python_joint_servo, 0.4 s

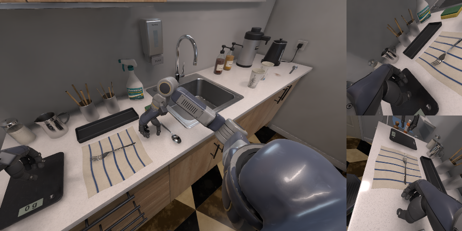R joints 47 65 -59 89 80 -95 -24, 481 -187 54, -17 -9 -98, 48 86 -16, 32, tips 15 23 125, 21 70 125, 4 70 125, -13 71 121, -27 73 109. L joints 57 79 -69 107 66 -80 29, 507 208 109, 0 -1 -100, -96 26 0, 22, tips 15 -28 125, 21 -65 125, 4 -65 125, -12 -66 122, -28 -68 109. Torso joints 554. Base. Camera 103 -47 513, 62 -42 -66, -56 -83 0
right.servo_j([0.813, 1.139, -1.036, 1.560, 1.403, -1.665, -0.424])
right.gripper.move(0.032)
right.move_thumb(0.015, 0.023, 0.125)
right.move_index(0.021, 0.070, 0.125)
right.move_middle(0.004, 0.070, 0.125)
right.move_ring(-0.013, 0.071, 0.121)
right.move_little(-0.027, 0.073, 0.109)
left.servo_j([1.001, 1.373, -1.209, 1.866, 1.156, -1.400, 0.506])
left.gripper.move(0.022)
left.move_thumb(0.015, -0.028, 0.125)
left.move_index(0.021, -0.065, 0.125)
left.move_middle(0.004, -0.065, 0.125)
left.move_ring(-0.012, -0.066, 0.122)
left.move_little(-0.028, -0.068, 0.109)
torso.move(0.554)
base.move(0.000, 0.000, 0.000)

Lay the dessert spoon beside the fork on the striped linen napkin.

right.servo_j([0.975, 1.125, -1.017, 1.430, 1.619, -1.801, -1.111])
right.move_thumb(0.015, 0.023, 0.124)
right.move_middle(0.004, 0.070, 0.126)
left.servo_j([1.001, 1.373, -1.210, 1.866, 1.155, -1.400, 0.506])
left.move_index(0.021, -0.066, 0.125)
